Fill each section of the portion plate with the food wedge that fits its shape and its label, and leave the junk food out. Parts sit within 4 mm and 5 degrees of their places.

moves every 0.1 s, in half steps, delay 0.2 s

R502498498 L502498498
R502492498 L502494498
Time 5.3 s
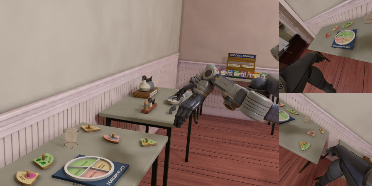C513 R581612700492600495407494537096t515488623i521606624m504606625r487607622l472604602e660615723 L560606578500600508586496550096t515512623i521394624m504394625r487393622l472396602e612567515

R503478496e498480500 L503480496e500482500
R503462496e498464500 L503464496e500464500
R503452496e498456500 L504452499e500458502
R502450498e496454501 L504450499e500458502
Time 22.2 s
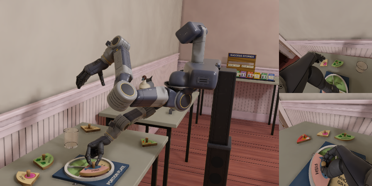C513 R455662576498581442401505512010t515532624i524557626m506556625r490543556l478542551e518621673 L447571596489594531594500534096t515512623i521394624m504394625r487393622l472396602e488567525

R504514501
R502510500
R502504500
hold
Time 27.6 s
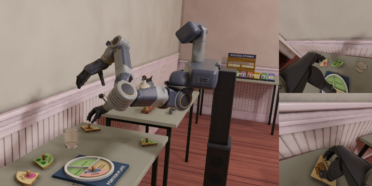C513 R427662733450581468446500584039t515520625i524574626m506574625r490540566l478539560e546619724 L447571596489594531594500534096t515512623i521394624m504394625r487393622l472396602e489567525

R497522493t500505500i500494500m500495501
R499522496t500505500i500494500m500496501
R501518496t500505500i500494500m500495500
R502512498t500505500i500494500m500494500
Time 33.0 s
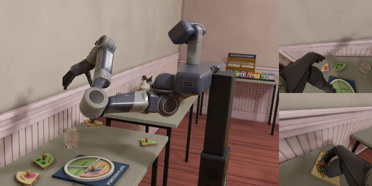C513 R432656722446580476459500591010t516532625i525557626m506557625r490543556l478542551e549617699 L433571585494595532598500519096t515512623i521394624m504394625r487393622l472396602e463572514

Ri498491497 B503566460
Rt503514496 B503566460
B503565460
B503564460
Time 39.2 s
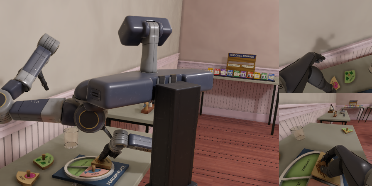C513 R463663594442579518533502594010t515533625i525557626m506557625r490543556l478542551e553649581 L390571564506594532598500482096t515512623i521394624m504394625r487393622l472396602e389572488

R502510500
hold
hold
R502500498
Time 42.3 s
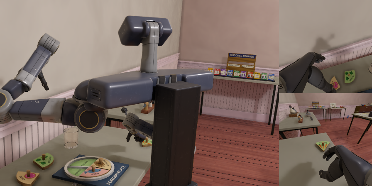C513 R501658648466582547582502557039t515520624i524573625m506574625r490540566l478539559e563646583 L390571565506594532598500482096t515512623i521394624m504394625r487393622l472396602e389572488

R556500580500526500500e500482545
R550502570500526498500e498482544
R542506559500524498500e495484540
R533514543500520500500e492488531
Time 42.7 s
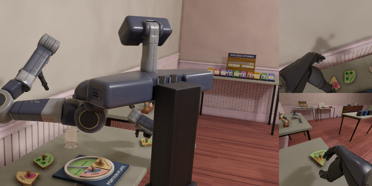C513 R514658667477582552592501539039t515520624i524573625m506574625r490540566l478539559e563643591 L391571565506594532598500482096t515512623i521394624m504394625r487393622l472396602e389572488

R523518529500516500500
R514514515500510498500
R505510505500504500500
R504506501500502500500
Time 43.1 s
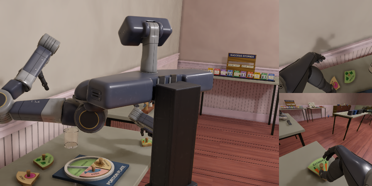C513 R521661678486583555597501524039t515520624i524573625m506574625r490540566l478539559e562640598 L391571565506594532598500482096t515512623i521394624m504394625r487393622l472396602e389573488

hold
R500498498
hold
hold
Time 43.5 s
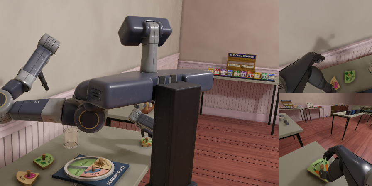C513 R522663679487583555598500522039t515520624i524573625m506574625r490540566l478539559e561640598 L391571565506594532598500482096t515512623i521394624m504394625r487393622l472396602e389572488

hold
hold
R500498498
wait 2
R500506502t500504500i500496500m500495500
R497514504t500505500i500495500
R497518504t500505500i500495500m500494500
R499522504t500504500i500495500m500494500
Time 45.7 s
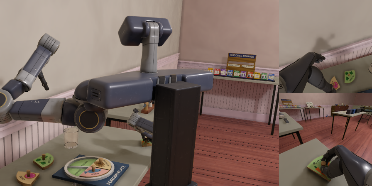C513 R521670680487583555598501522011t515532624i524559625m507557625r490540564l479539557e560641597 L391571565506594532598500482096t515512623i521394624m504394625r487393622l472396602e389573488

Rr500500497l500500498
R500494498
R500488498r500501497l500500498
R500474498e504490513
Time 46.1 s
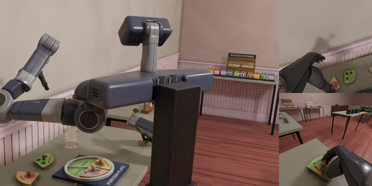C513 R521670680487583555598500522010t515533624i523559626m506556625r490540560l479540555e560641597 L391571565506594532598500482096t515512623i521394624m504394625r487393622l472396602e389573488

R500460498e505488517
R502452498r499501498l500501499e503488519
R502452498e500488520
R500462500
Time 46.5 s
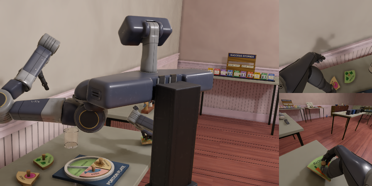C513 R521664680487583555598501522010t515533624i523559626m506556625r490541558l479540553e561640599 L391571565506594532598500482096t515512623i521394624m504394625r487393622l472396602e389572488

R500476500r500502499l500501499
R502488498
R502496498502500500500
hold
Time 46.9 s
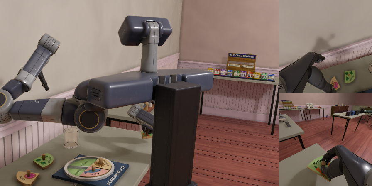C513 R521656680487583555598501522010t515533624i523559626m506556625r490542556l478541552e561638602 L391571565506594532598500482096t515512623i521394624m504394625r487393622l472396602e389572488

hold
R499492496500494500500
R497484493500488500500
R494478487500480500500
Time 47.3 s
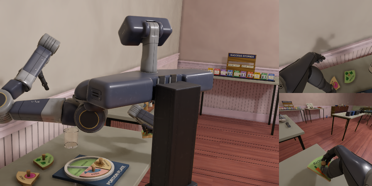C513 R521656680487582555598500522010t515533624i523559626m506556625r490543556l478542551e561638602 L391571565506594532598500482096t515512623i521394624m504394625r487393622l472396602e389572488

R491478482500470500500
R486484477500466500500e527504475
R481492472500464500500e528506469
R476496467502462500500e523510462
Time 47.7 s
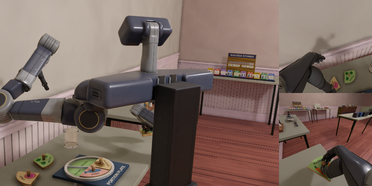C513 R519652678479582552593500537010t515533624i523559626m506556625r490543556l478542551e564639599 L391571565506594532598500482096t515512623i521394624m504394625r487393622l472396602e389572488

R472498462500462500500e520510459
R467498457500462500500e517508462
R460500450500462500500e517508464
R459500446500464500500e518504469
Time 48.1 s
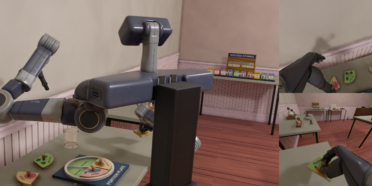C513 R513651671465582545579500562010t515533624i523559626m506556625r490543556l478542551e570640591 L391571565506594532598500482096t515512623i521394624m504394625r487393622l472396602e389572488

R457498445500464500500e519498475
R456500443500462500500t500513496i499492497e522494482
R454500443500462500500e524492490
R453498445500462502500e531482506
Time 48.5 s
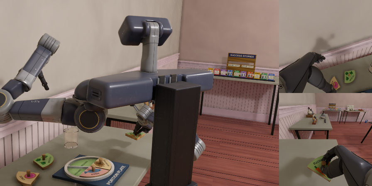C513 R503651659454582533558500582010t515533624i523559626m506556625r490543556l478542551e574641583 L391571565506594532598500482096t515512623i521394624m504394625r487393622l472396602e389572488

R455498445500462502500e543464530
R455500445500462500500e545450551
R453500445500464500500e532456549
R453500445500464500500e514472533
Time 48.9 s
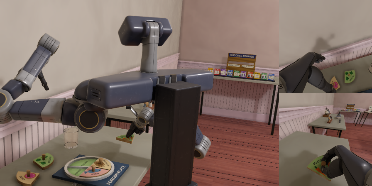C513 R492651646446582518531499595010t514532624i524558625m506556625r490543556l478542551e581637585 L390571564506594532598500482096t515512623i521394624m504394625r487393622l472396602e389573488

R454498443500462502500e505482525
R454498443500462502500e499486526
R451498444500462500500e493488529
R451498444500462500500e488488532
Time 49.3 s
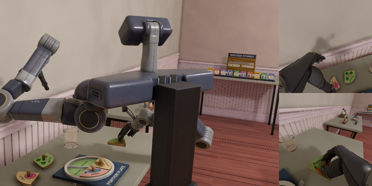C513 R481651633443582502503499600010t514532624i524558625m506556625r490543556l478542551e586629593 L391571565506594532598500482096t515512623i521394624m504394625r487393622l472396602e389573488

R453500445500462500500e483488536
R453500445500462500500e478496532
R451500444500464502500e472500529
R451498444500464502500e467496535
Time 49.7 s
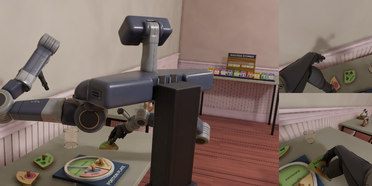C513 R470651620445582486474499597010t514532624i524558625m506556625r490543556l478542551e583627600 L391571565506594532598500482096t515512623i521394624m504394625r487393622l472396602e389572488

R451498444500462500500e461490544
R451498444500462500500e457486547
R451498444500464502500e452484548
R451498444500464502500e448480547
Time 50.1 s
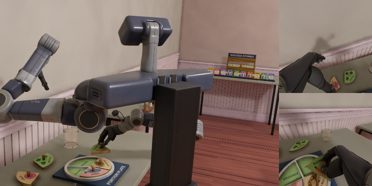C513 R459651607451582470447499585010t514532624i524558625m506556625r490543556l478542551e575626608 L391571565506594532598500482096t515512623i521394624m504394625r487393622l472396602e389572488

R453498445500462502500e443476546
R457498449500462502500e443468546
R460500454500464500500
R465500461500464500500t502513496
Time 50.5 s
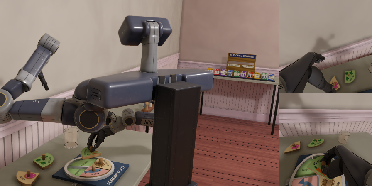C513 R449651594462582457425499566010t514532624i524558625m506556625r490543556l478542551e564621619 L390571565506594532598500482096t515512623i521394624m504394625r487393622l472396602e389572488

R472500466500462502500
R476506473500462502500
R480516478500464502500
R485526483500470502500
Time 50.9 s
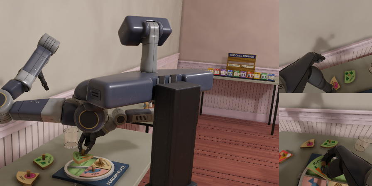C513 R441651584475582448409499542010t515532624i524558625m506556625r490543556l478542551e551612628 L390571565506594532598500482096t515512623i521394624m504394625r487393622l472396602e389572488

R490534486500476500500e466488506
R496530491500486500500e478500500
R501522496500494500500e491508496
R502510498e496506497
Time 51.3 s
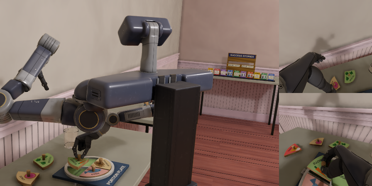C513 R437657580488582444402499519010t515532624i524558625m506556625r490543556l478542551e542606632 L390571565506594532598500482096t515512623i521394624m504394625r487393622l472396602e389572488

hold
hold
hold
R502504498502502498500
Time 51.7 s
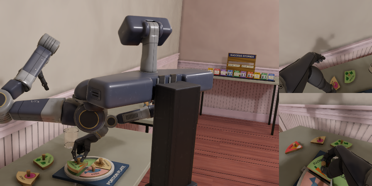C513 R437660580490582443401499516010t515532624i524558625m506556625r490543556l478542551e541606632 L390571564506594532598500482096t515512623i521394624m504394625r487393622l472396602e389572488

R502510498503504496500
R502512498
R502512498500502498500
R502514498
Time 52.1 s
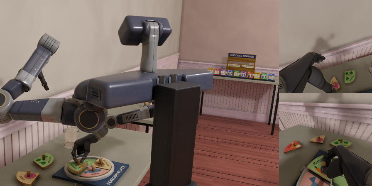C513 R437662580490583445402500518010t515532624i524558625m506556625r490543556l478542551e540606632 L390571564506594532598500482096t515512623i521394624m504394625r487393622l472396602e389572488

R502516498
R502514500
R502510500
hold
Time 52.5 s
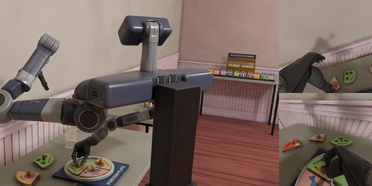C513 R437665580490583444402501519010t515532624i524558625m506556625r490543556l478542551e540608631 L390571564506594532598500482096t515512623i521394624m504394625r487393622l472396602e389572488

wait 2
R502498498t501507498i499496499m500497499
R502496498t499500500i500499500m500499500
Rt500499500i500502500m500502500
R502494498t500498500i500503500m500503500
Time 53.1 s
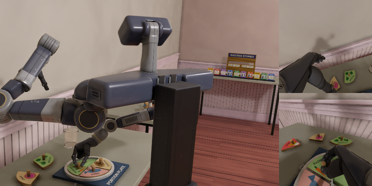C513 R437666580490583445402501519010t515532624i524558625m506556625r490543556l478542551e540609631 L390571564506594532598500482096t515512623i521394624m504394625r487393622l472396602e389572488

R502490498t500497500i500504500m500504500
R500486498t500493500i500508500m500511500r500499502l500499501
R500482500500504500500t500489500i500512500m500515500r500500504l501497503e497488506
R498478502500512500500t500492500r500499504l501498505e499488506
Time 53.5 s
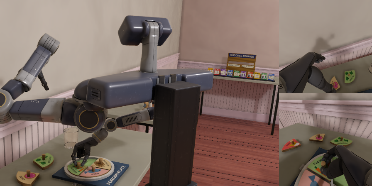C513 R437665580490583445402501519016t515529624i524562626m506560626r490543556l478542551e540608631 L390571564506594532598500482096t515512623i521394624m504394625r487393622l472396602e389572488

R493474503500520500500r500497504l500499503
R487470506500528500500r500497504l500500502
R480478509500534500500t501500500r500499505l500500502
R475488512500536500500
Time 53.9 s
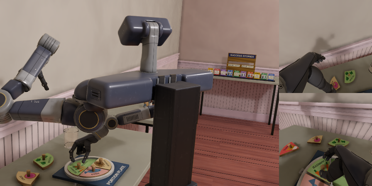C513 R435660581486583446404501527039t514520625i524573626m506574626r490541561l478539555e540607632 L390571565506594532598500482096t515512623i521394624m504394625r487393622l472396602e389572488

R468494517500538502500r500500502l501500502
R466498518500538502500r500500501l501500502
R464500518500536500500
R462500519502536500500l500500501e461532470
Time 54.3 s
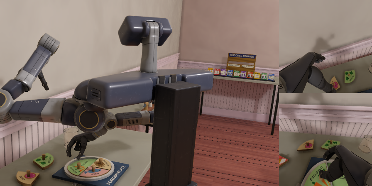C513 R429657584471582451415501552040t515520624i524573626m506574626r490540565l478539557e539618626 L390571564506594532598500482096t515512623i521394624m504394625r487393622l472396602e389572488

R462500517502536502500l500500501e456526472
R462500517500538502500e454522473
R464498518500538500500
R464498518502536500500
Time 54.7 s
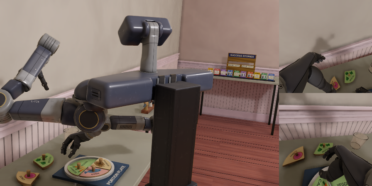C513 R420657589458582461433501574040t515520624i524574626m506575626r490540566l479539559e532626619 L390571564506594532598500482096t515512623i521394624m504394625r487393622l472396602e389572488

R462498517502536502500
R462500517500536502500
R462500517500536502500e437488480
R462498517502536500500
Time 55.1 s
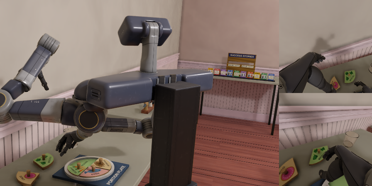C513 R410657593449582475456500590040t515520624i524574626m506575626r490540566l479539559e520629613 L390571564506594532598500482096t515512623i521394624m504394625r487393622l472396602e389572488

R462496517502536500500
R462498517500536502500
R462498517500536502500
R467498514502536500500
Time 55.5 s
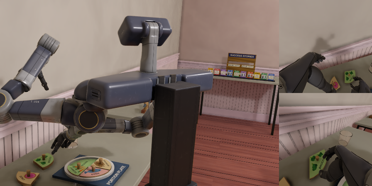C513 R401657598444582490483500599040t515520624i524574626m506575626r490540566l479539559e506626607 L390571564506594532598500482096t515512623i521394624m504394625r487393622l472396602e389572488

R472502511502538500500
R476508510500536502500
R484514507500530502500
R491516504502524500500
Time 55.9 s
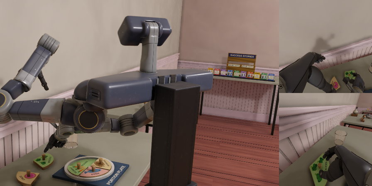C513 R393658602443582507512500599040t515520624i524574626m506575626r490540566l479539559e492621599 L390571564506594532598500482096t515512623i521394624m504394625r487393622l472396602e389572488

R495514503502514500500
R500510502500506500500
hold
hold
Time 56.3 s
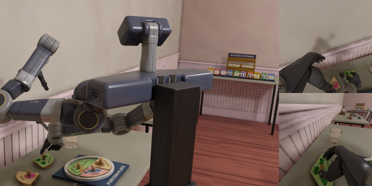C513 R389661604445581518529499596040t515520624i524574626m506575626r490540566l479539559e485617590 L390571564506594532598500482096t515512623i521394624m504394625r487393622l472396602e389572488

hold
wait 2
R504500501
R506500501
hold
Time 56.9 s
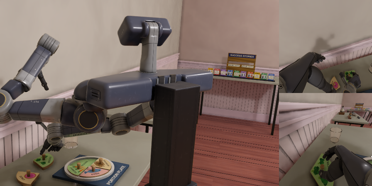C513 R389662604445582518530500595040t515520624i524574626m506575626r490540566l479539559e484617590 L390571564506594532598500482096t515512623i521394624m504394625r487393622l472396602e389572488

hold
hold
R498504500t500505500i500494500m500494500e494492497
R496512501e493492495
R496518501500500502500t500505500i500494500m500494500e495496493
